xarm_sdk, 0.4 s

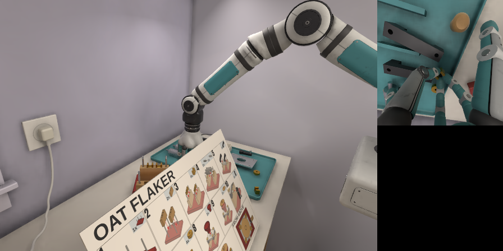R 650 162 812, 0 0 -100, 46 89 0, 10, tips 0 -12 147, 106 -35 135, 7 11 147, -8 11 147, -107 -35 135. Base. Camera 166 722 1259, 62 -70 -36, -73 -68 4
arm.set_servo_cartesian([649.7, 161.9, 812.0, -180.0, -0.1, 152.4])
arm.set_gripper_position(54)
arm.move_thumb(0.0, -12.1, 147.2)
arm.move_index(106.2, -34.6, 134.8)
arm.move_middle(7.4, 11.0, 147.3)
arm.move_ring(-7.7, 11.2, 146.7)
arm.move_little(-106.8, -35.0, 134.6)
base.move(0.0, 0.0, 0.0)

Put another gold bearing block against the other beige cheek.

arm.set_servo_cartesian([645.3, 177.4, 890.7, -179.9, -0.1, 166.7])
arm.set_gripper_position(0)
arm.move_thumb(0.0, -7.7, 145.0)
arm.move_index(101.8, -32.8, 138.1)
arm.move_middle(4.9, 6.8, 145.2)
arm.move_ring(-6.3, 8.5, 145.3)
arm.move_little(-105.8, -34.0, 135.6)
base.move(0.1, 0.0, 0.0)
